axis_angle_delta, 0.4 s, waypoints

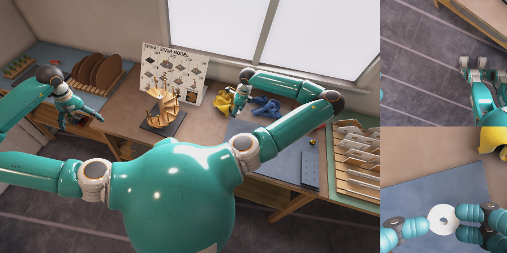R 352 -356 188, 2 0 -100, 73 -68 2, 23, tips 0 -22 129, 12 18 130, -12 19 130. L 321 331 326, 0 1 -100, 0 -100 -1, 126, tips 0 75 145, 12 -74 147, -12 -74 147. Base. Camera -244 4 992, 56 -11 -82, -20 -98 0

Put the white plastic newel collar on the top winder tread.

right position: 5.6 13.8 3.9; rotation: 0.10 -0.02 0.99 5.3; gripper: 0.8; thumb: 0.0 0.3 -0.2; index: 0.0 -0.3 -0.2; middle: 0.0 -0.3 -0.2
left position: 0.0 0.0 0.0; rotation: -0.99 -0.08 0.14 0.1
base: 0.0 0.0 0.0
